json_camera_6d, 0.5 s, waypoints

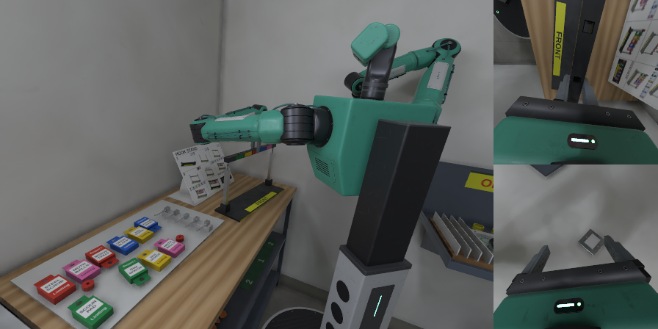R 606 -263 1140, 64 46 62, -73 62 29, 110. L 47 -79 1274, -8 95 32, -83 -24 51, 24. Base. Camera 608, 9 -95 -31
{"right": {"position": [0.606, -0.263, 1.140], "rotation": [0.246, 0.639, -0.729, -0.731, 0.616, 0.294], "gripper": 0.110}, "left": {"position": [0.047, -0.079, 1.274], "rotation": [-0.554, 0.222, -0.802, -0.829, -0.237, 0.507], "gripper": 0.024}, "base": [0.000, 0.000, 0.000]}

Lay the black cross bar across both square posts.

{"right": {"position": [0.606, -0.263, 1.140], "rotation": [0.246, 0.640, -0.728, -0.731, 0.615, 0.294], "gripper": 0.110}, "left": {"position": [0.046, -0.068, 1.278], "rotation": [-0.554, 0.222, -0.802, -0.829, -0.233, 0.508], "gripper": 0.000}, "base": [0.000, 0.000, 0.001]}
